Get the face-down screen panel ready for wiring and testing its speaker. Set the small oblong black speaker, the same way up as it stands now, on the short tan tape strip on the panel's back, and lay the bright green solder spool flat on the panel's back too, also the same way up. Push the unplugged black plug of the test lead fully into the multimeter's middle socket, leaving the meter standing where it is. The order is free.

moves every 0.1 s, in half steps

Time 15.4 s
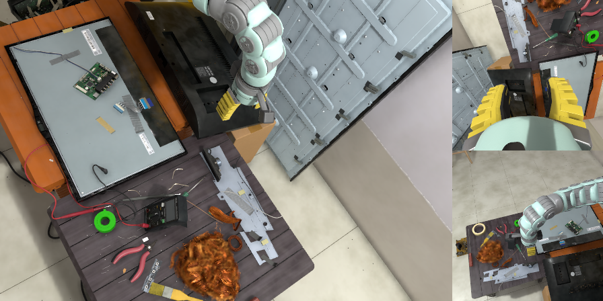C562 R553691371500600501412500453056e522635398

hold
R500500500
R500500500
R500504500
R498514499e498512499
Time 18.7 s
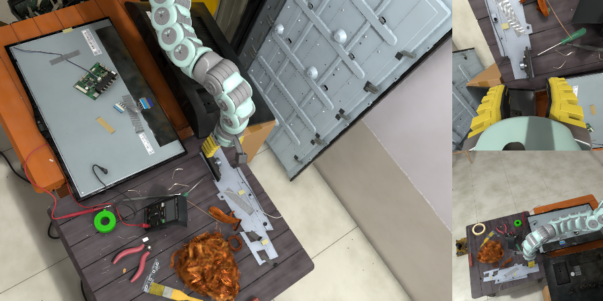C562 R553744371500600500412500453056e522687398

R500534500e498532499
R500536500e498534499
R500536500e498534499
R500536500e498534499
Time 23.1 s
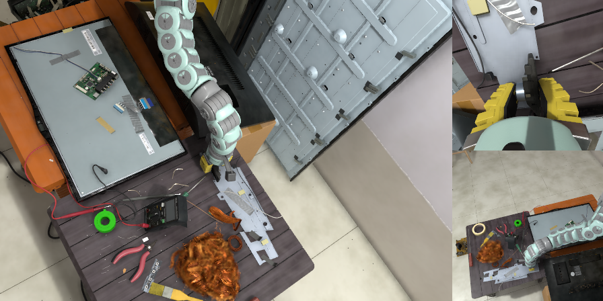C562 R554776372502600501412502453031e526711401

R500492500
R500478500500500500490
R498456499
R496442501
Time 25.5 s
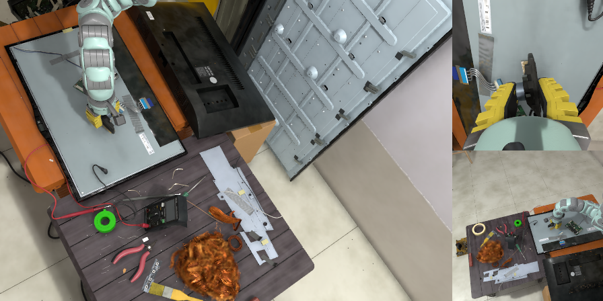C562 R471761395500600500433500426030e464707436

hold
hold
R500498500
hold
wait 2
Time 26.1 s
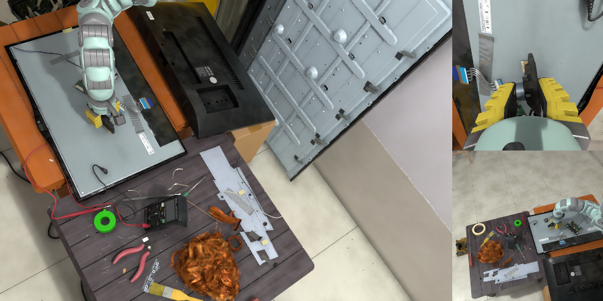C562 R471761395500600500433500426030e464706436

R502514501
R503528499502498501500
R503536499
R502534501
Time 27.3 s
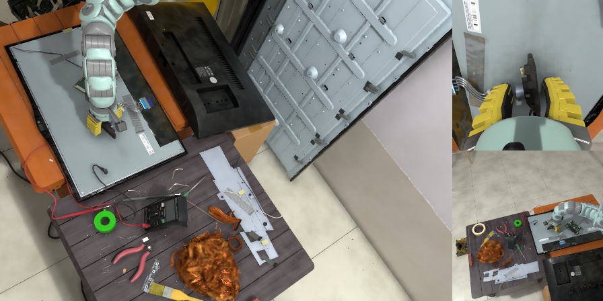C562 R471769395500600500434500425048e466710436

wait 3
R501490498500500500516
R501480496500502500500
R502466482499508502500
R504460461497518501500
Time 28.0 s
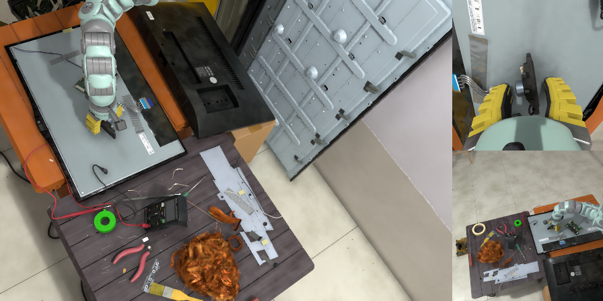C562 R471766394499600500432499427055e466709435

R506462428493532502500e501488444
R506468406489542503500e503486423
R507466389486548504500e513486412
R509462385484550503500e522486410
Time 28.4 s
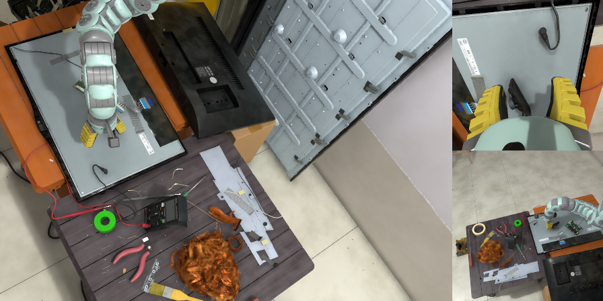C562 R473758377496600494415494448065e467706421

R510460386484550503500e526476412
R510456388483550501500e529472415
R507450389482548498500
R507446391482548498500
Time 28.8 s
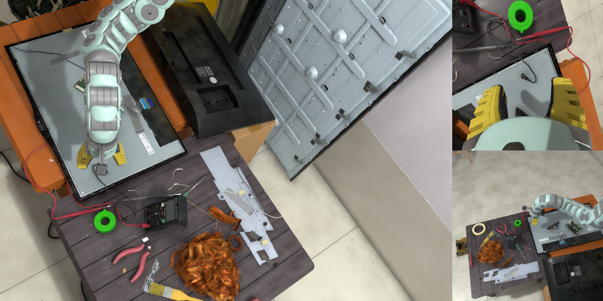C562 R475750354493599485402490481065e473701403

R507444391480548496500
R508444394481546494500
R506444399481544494500
R505446409483540495500
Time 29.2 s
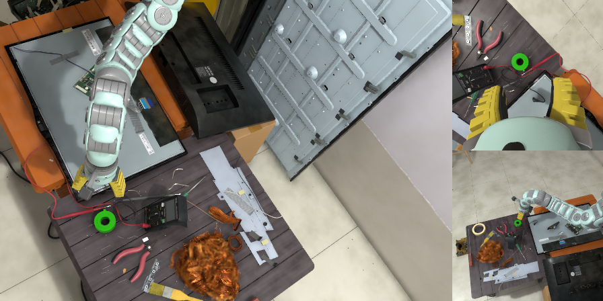C562 R477739333492597476401495514065e483693386

R505458430487530496500
R503472457490520497500
R498486480
hold
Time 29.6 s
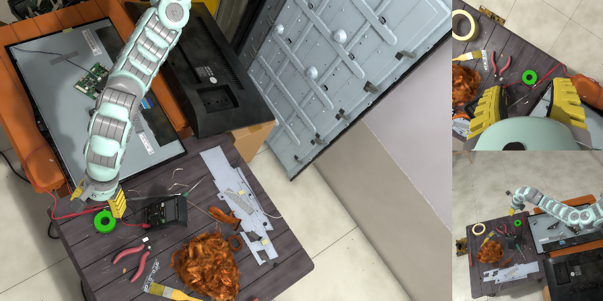C562 R479732322491595471405500530065e491686378

R497500501500500500500
R498500499
hold
hold
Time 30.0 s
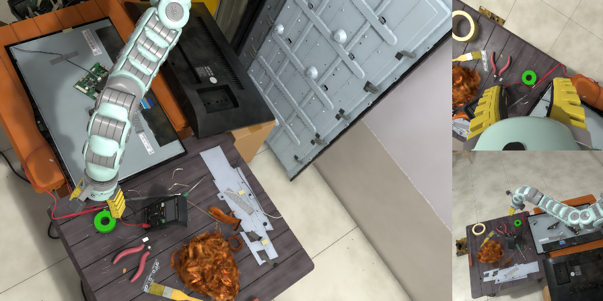C562 R478732322491595471405500530065e491685378

hold
R500508500e502506501
R500522500e502520501
R502538501e502538501
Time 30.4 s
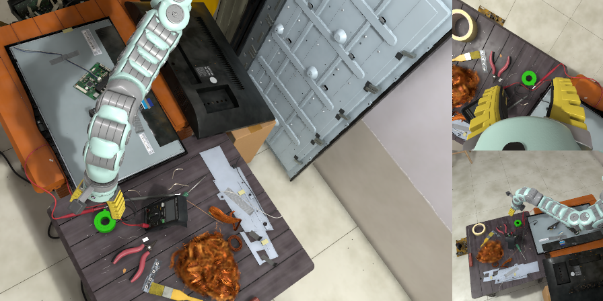C562 R478735322491595471405500530065e491687378

R499550502e500550500
R500560500e500556500
R498560499e500554500
R500554500e500550500
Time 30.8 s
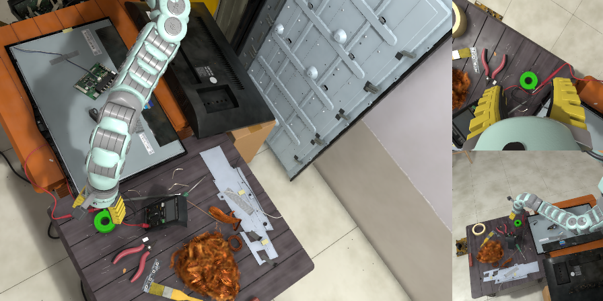C562 R478747322491595471405500530065e491698378

R500542500e499544502
R500542500e500544500
R500546500e500546500
R500544500e500544500
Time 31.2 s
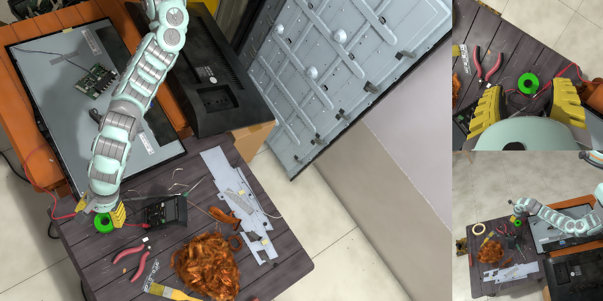C562 R478756322491595471405500530065e491707378

R500534500e500540500
R500522500e500530500
Re501512498
hold
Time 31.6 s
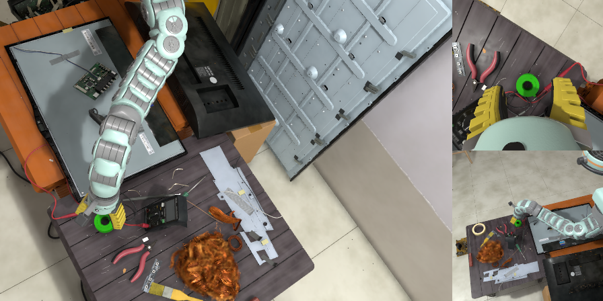C562 R478760322491595471405500530065e491713378

hold
hold
hold
hold
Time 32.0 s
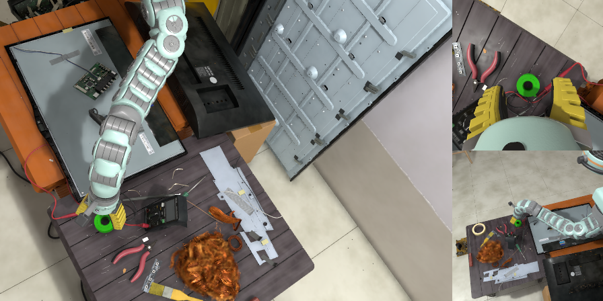C562 R478760322491595471405500530065e491713378

R500500500
hold
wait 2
R503514499
R504530499
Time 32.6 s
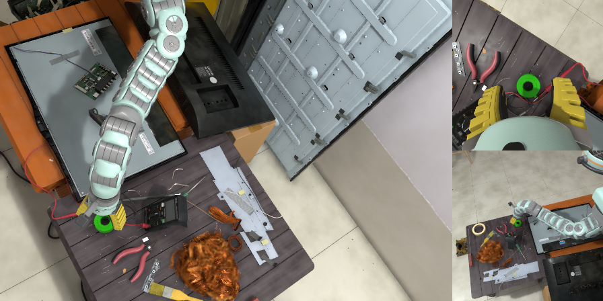C562 R478761322491595471405500530065e491713378

R504548499
R502558501499500502500
R502560501
R500550500
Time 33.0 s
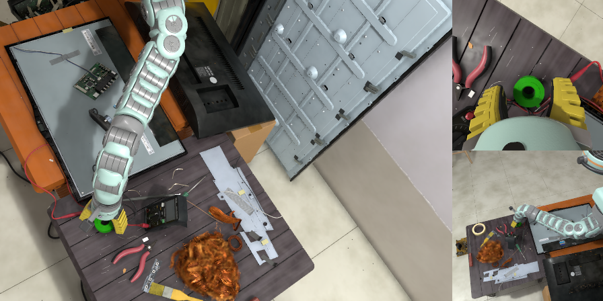C562 R479773322490595471405500530065e493717377

R501532498
R500518500
R498508499
hold
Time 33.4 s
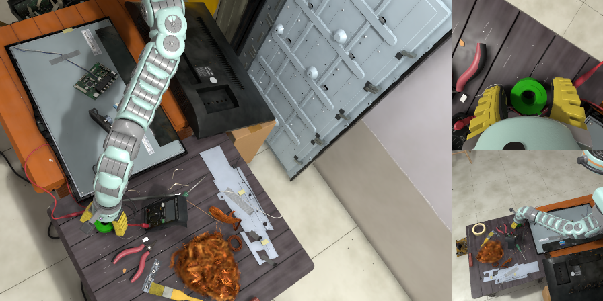C562 R479776322490595471405500530065e494719376

hold
R500498500500500500477
hold
hold
hold
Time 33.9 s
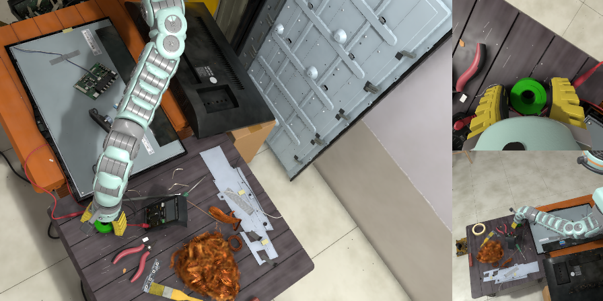C562 R479776322490595471405499530059e494719377

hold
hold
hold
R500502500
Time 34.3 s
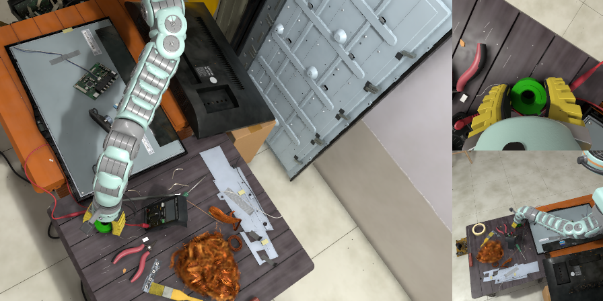C562 R479776322490595471405500530051e494719377

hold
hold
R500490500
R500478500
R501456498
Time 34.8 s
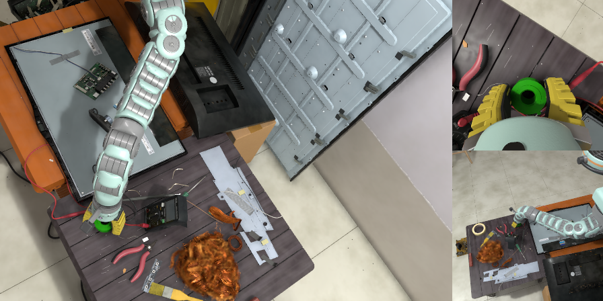C562 R479774322490595470405500530051e493718377

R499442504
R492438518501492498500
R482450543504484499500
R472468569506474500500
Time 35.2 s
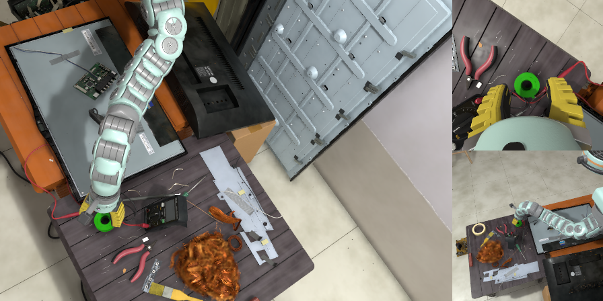C562 R478762325492595470403499525055e487716382

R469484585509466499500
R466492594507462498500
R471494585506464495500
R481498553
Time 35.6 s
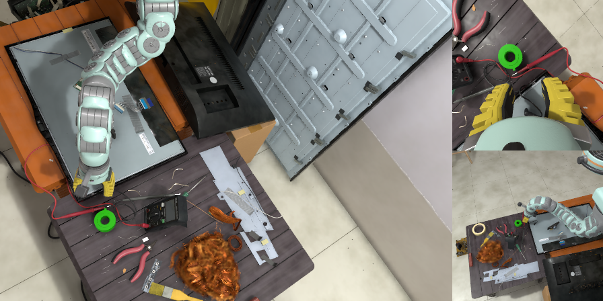C562 R471759343498596472400498501044e469718398

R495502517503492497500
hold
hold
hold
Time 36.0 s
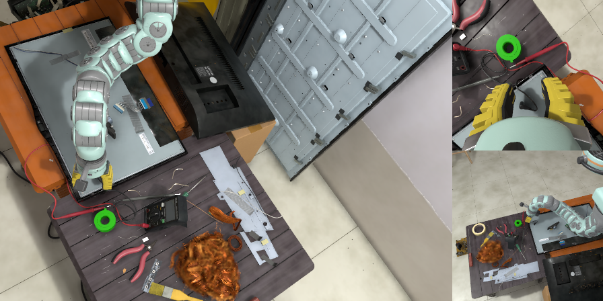C562 R470759345500596473400499497044e468718399

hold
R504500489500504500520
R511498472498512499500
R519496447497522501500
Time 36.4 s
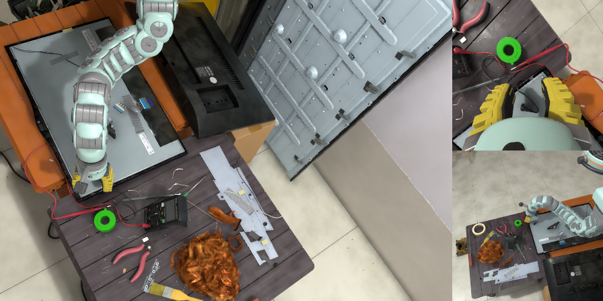C562 R471759342500596473400500501044e470718397

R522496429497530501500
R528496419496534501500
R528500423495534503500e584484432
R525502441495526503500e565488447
